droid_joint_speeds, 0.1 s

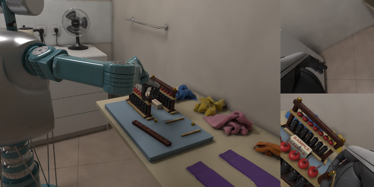R joints 122 85 -122 122 50 -63 73, 479 -426 923, 4 2 -100, 91 -41 3, 5, tips 18 32 106, 18 61 108, 6 45 63. L joints -24 45 21 144 39 -80 26, 317 345 825, -14 -1 -99, -99 0 14, 96, tips 15 12 123, 21 -106 124, 4 -106 125. Torso joints 258. Base. Camera -330 -959 1385, 74 54 -40, 61 -79 4

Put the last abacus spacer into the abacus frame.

[0.02, 0.01, 0.03, 0.00, 0.04, -0.03, -0.04, 0.91, -0.005, -0.015, 0.003, 0.000, 0.000, 0.000, 0.000, 0.000, 0.000, 0.00, 0.00, 0.00, 0.00, 0.00, 0.00, 0.00, 0.00, 0.000, 0.000, 0.000, 0.000, 0.000, 0.000, 0.000, 0.000, 0.000, 0.000, 0.000, 0.000, 0.00]
